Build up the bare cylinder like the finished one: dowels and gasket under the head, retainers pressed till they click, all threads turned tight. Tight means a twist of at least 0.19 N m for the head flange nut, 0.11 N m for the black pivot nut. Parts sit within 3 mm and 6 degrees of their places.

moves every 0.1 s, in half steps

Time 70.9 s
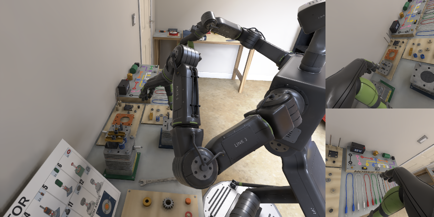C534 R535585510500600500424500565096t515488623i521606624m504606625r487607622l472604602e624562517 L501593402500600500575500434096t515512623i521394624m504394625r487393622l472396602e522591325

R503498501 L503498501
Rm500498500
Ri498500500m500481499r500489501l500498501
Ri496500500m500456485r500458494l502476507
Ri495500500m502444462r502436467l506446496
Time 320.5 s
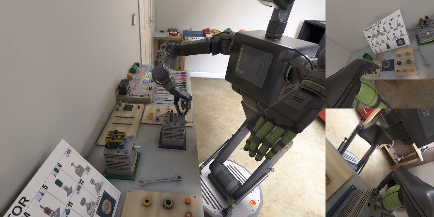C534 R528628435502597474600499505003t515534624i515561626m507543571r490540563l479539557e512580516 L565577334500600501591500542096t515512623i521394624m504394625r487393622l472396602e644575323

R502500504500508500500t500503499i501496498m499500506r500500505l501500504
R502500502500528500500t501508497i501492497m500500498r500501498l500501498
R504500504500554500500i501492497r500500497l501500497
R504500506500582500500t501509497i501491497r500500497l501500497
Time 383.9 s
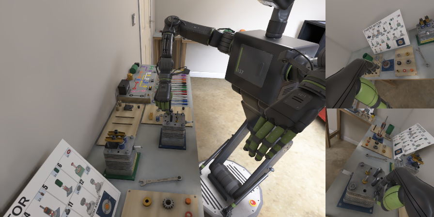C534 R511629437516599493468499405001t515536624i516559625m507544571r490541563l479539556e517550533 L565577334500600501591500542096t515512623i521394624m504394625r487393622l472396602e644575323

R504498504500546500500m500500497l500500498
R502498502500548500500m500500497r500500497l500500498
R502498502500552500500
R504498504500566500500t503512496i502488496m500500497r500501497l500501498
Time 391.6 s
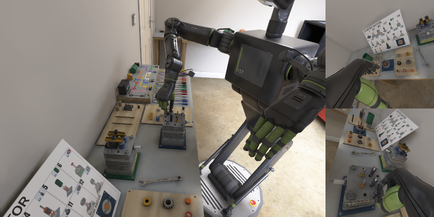C534 R512629437514599490447499415007t515532624i515563625m507544566r490542558l478541553e517553534 L565577334500600501591500542096t515512623i521394624m504394625r487393622l472396602e644575323

R500496500500454500500m500500502r500500502l500500502
R500498500500454500500m500500502r500500502l500500502
R496498500500458500500t500499500m499501504r500501503l500500502e496502490
R498498500500458500500t500499501m499499506r500501503e494542502
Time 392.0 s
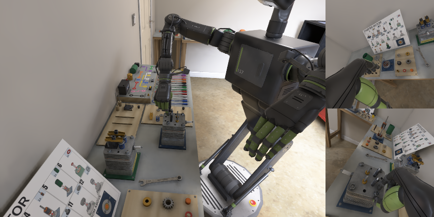C534 R511628436516599495477499403008t515531624i515563625m506545569r490542561l478540555e517548531 L565577334500600501591500542096t515512623i521394624m504394625r487393622l472396602e644575323

R502498502500460500500r500500502l501498503
R504498502498474500500m500499504r500500502e496534502
Rr500498504l501499503
R502498504
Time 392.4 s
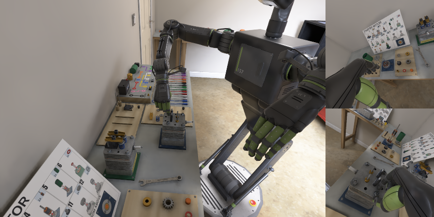C534 R511628436517599497492499400008t515530625i516563625m506543574r490542565l479539558e516555532 L565577335500600501591500542096t515512623i521394624m504394625r487393622l472396602e645574323

hold
R502498502t500505500i500497501r500499501l500500501
hold
Ri500496500
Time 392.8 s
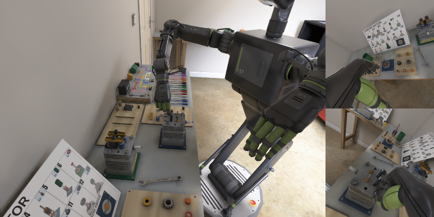C534 R511628437517599497492499400004t515534625i516561626m506544574r490540566l478539559e516555532 L565577335500600501591500542096t515512623i521394624m504394625r487393622l472396602e645574323

R502498502t500505499i500496499r500500499
R502498502500504500500t500509497i501491497m500500498r500500498l501501498
R502498502500520500500t501514495i502488495m500500497r500500497
R502498504500538500500t502512496i502489496m500500497r500500497l501501497
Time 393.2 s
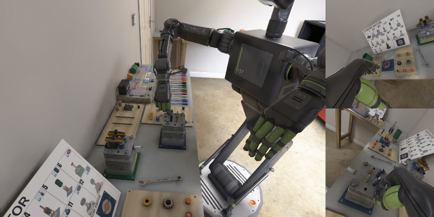C534 R511629437517599496482499402001t515536624i516559625m506544572r490540564l479540558e516554532 L565577335500600501591500542096t515512623i521394624m504394625r487393622l472396602e645574323

R502498504500546500500t502513496i502488496m500500497r500500497e506480506
R504498504500548500500t502513496i502487496m500500497r500500497l501500498
R504498504500550500500m500500497r500500497l500500498
R502498502500548500500i502486495m500500497l500500498
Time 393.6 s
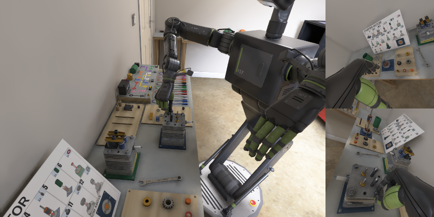C534 R512628437514599490449499414000t514537624i516560625m506544568r490540561l479540555e517552534 L565577334500600501591500542096t515512623i521394624m504394625r487393622l472396602e644575323

R502498502500552500500m500500497r500501497l500500498
R504498504500566500500t503512496i502487496m500500497l500501498
R504498504498582500500
R506498504498594500500t502511496i502488496m500500497r500501498l500501498e474524431
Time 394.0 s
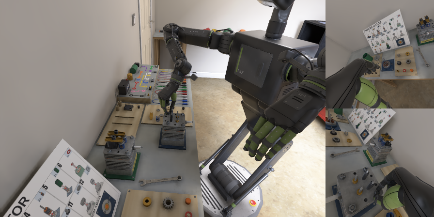C534 R512628437508598483412499453000t515537624i516560626m506544565r490541558l478541553e516559532 L565577334500600501591500542096t515512623i521394624m504394625r487393622l472396602e644575323

R506498502500602500500t502510497i502489496r500501498 Le498500500
R506498500502602500500t501508497i502490496m500501498l500501498
R506498500502602500500r500501499
R506498500502594500500t502510497i502488496
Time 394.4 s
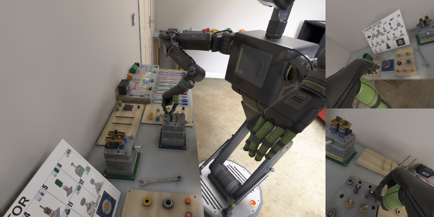C534 R512628436494598482403499526001t515536624i516560625m506545563r490542556l478542551e509564510 L565577334500600501591500542096t515512623i521394624m504394625r487393622l472396602e644575323

R506498500502578500500t502512496i502487496e495518416
R504498502502550500500i502486495
R504496502502520500500t502512496
hold
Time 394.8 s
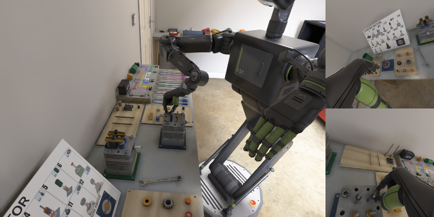C534 R512628436489598485416499554001t515537624i516560625m506545563r490543556l478542551e509567498 L565577334500600501591500542096t515512623i521394624m504394625r487393622l472396602e644575323

R502498504
Rt502511497i501487496
R502498502500496500500t501505498i501494498e500490498
R502498502500490500500t499500500i500501500
